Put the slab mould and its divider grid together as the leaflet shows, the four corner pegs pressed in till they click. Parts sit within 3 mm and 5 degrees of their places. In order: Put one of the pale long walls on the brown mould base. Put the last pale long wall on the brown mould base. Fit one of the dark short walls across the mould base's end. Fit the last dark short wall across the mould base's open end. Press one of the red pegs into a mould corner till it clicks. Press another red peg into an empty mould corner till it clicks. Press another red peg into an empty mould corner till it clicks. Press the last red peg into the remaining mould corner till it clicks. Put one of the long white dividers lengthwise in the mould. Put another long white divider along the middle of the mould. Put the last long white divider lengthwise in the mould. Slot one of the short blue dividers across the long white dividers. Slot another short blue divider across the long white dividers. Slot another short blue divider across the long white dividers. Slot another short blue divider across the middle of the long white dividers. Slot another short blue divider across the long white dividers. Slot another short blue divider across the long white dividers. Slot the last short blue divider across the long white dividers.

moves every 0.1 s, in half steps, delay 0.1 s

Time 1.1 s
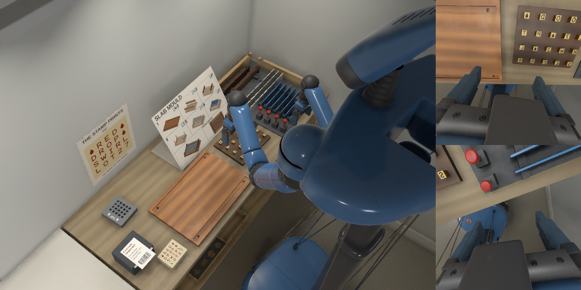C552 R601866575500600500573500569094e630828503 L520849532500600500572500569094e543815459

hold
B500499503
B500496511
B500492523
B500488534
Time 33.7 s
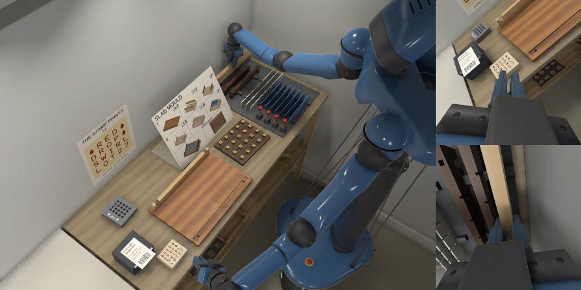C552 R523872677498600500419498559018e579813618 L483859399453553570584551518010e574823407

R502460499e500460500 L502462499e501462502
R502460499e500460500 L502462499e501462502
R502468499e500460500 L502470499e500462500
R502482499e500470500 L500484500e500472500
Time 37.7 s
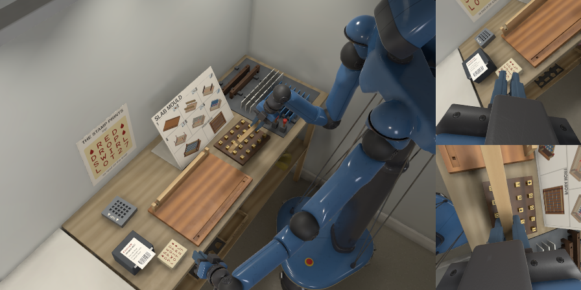C552 R542852545461592498426470561018e625847558 L483849399453554570584551518010e573811407

R452488395490498500500
R453490397492498499500
R453492397493498498500
R453492397494498499500
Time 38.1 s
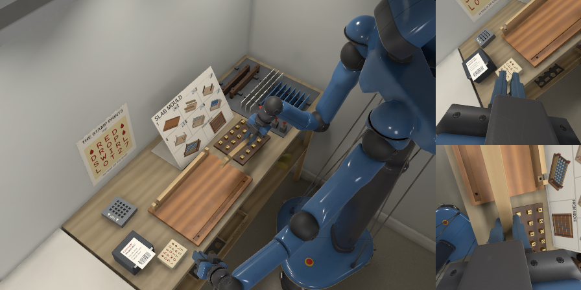C552 R532851525461592493426473561018e614845552 L483849399453554570584551518010e573811407

R455492395494498499500
R455492395494498499500
R454494398494500499500
R454494398494500499500
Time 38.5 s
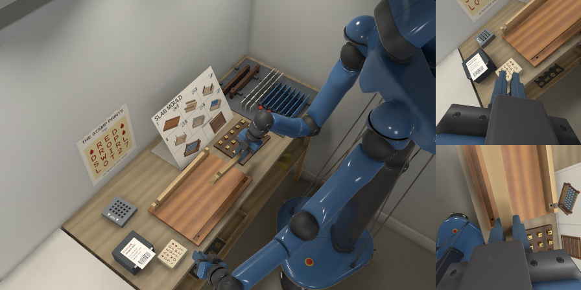C552 R522850503463592490425476561018e602840542 L483849399453554570584551518010e573811407

R457500404499498496500
R461514413504498489500
R470536427509500483500
R479558442515500478500
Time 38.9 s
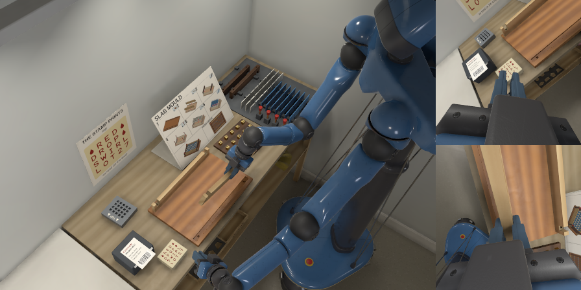C552 R512853480469595491423481561018e588828527 L483849399453554570584551518010e573811407

R486570457518500475500
R490572472517500476500
R495560484513500482500
R497538490510500487500
